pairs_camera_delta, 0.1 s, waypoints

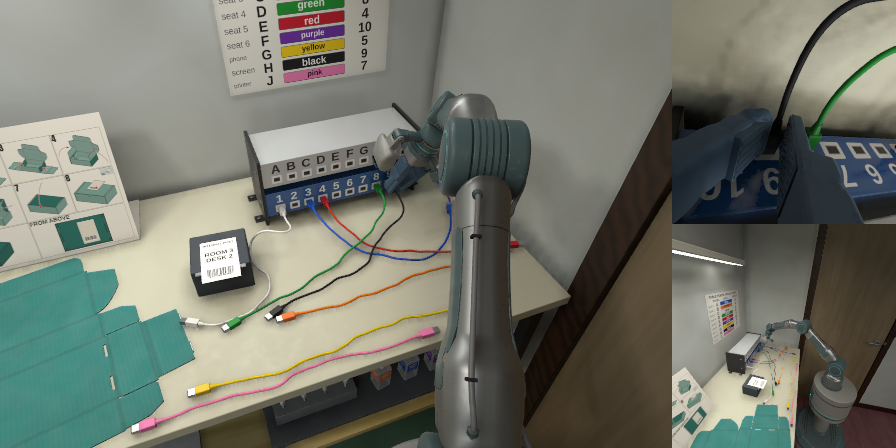R 141 -96 1110, -41 55 73, -87 1 -50, 12. Base. Camera 724, -2 -75 -67

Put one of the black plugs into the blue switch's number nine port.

position x=+0 y=+1 z=+0 rotation rx=-0.1 ry=+0.3 rz=-0.1 grip=+10 | base forward=+0 left=+1 turn_left=+0.0
